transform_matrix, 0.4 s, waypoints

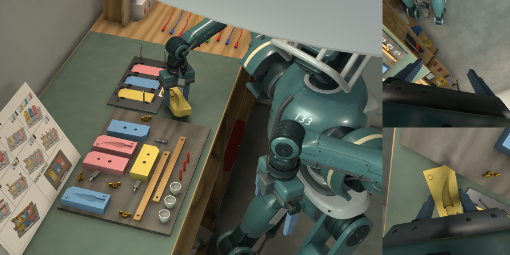R 220 -489 60, 0 1 -100, 100 -2 0, 56. L 323 263 345, 0 0 -100, 0 100 0, 110. Base. Camera 879 947 1336, -34 -67 -66, -91 42 4
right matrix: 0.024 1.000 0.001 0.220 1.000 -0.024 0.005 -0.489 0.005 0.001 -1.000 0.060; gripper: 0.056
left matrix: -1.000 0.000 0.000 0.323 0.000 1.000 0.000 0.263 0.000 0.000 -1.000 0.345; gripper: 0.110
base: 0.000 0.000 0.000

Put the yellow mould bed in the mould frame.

right matrix: 0.705 0.709 0.001 0.203 0.709 -0.705 0.000 -0.552 0.001 0.000 -1.000 0.061; gripper: 0.046
left matrix: -1.000 0.001 0.000 0.323 0.001 1.000 0.000 0.263 0.000 0.000 -1.000 0.345
